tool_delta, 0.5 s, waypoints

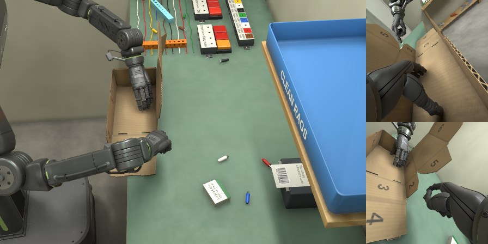R -74 904 747, 14 96 23, 50 -27 82, 0, tips 28 66 79, 24 93 102, 5 34 54, -8 31 50, -18 32 46. L -156 962 1029, 2 100 -3, -31 4 95, 81, tips 13 11 103, 18 -89 104, 3 -90 105, -11 -90 102, -23 -88 86. Base. Camera 1835, 0 72 69, 100 0 0

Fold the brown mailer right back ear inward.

R535493565496504489500t500500500i500501500m500500501r500500500l500499500 L500500508499500500493t501496501i500499500m499503500r500500500l500500500 B500500500
